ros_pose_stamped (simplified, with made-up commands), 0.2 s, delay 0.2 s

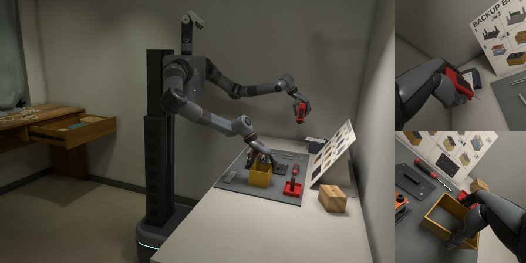R 539 -261 85, -1 0 -100, 100 -7 -1, 96, tips 17 -11 123, 29 103 124, 6 104 125, -13 40 67. L 693 284 244, 1 2 -100, -99 -16 -2, 36, tips 13 -21 123, 26 -72 125, 6 -75 125, -14 -67 121. Base. Camera 654 -1564 613, -31 91 -28, 94 33 3
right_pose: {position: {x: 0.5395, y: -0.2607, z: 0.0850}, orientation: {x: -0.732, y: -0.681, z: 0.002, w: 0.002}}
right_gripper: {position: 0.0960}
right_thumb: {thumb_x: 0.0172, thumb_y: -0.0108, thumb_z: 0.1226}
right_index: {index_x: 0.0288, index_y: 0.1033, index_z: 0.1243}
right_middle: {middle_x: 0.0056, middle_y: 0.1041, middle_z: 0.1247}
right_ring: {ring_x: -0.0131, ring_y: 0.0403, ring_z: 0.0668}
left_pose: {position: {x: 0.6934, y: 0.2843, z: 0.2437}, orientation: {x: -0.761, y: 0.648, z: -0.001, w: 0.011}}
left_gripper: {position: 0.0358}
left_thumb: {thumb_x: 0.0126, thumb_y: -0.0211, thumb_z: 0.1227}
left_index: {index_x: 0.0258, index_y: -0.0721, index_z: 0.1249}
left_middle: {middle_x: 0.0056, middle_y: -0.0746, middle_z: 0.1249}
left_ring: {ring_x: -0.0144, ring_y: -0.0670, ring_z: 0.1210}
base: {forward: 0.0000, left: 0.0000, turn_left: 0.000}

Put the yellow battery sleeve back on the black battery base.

right_pose: {position: {x: 0.5392, y: -0.2610, z: 0.0853}, orientation: {x: -0.732, y: -0.681, z: 0.002, w: 0.002}}
right_gripper: {position: 0.0846}
right_thumb: {thumb_x: 0.0172, thumb_y: -0.0048, thumb_z: 0.1236}
right_index: {index_x: 0.0284, index_y: 0.0940, index_z: 0.1247}
right_middle: {middle_x: 0.0056, middle_y: 0.0970, middle_z: 0.1247}
right_ring: {ring_x: -0.0131, ring_y: 0.0404, ring_z: 0.0669}
left_pose: {position: {x: 0.6931, y: 0.2841, z: 0.2450}, orientation: {x: -0.761, y: 0.648, z: -0.001, w: 0.011}}
left_gripper: {position: 0.0209}
left_thumb: {thumb_x: 0.0183, thumb_y: -0.0529, thumb_z: 0.1128}
left_index: {index_x: 0.0239, index_y: -0.0525, index_z: 0.1196}
left_middle: {middle_x: 0.0056, middle_y: -0.0624, middle_z: 0.1217}
left_ring: {ring_x: -0.0146, ring_y: -0.0668, ring_z: 0.1210}
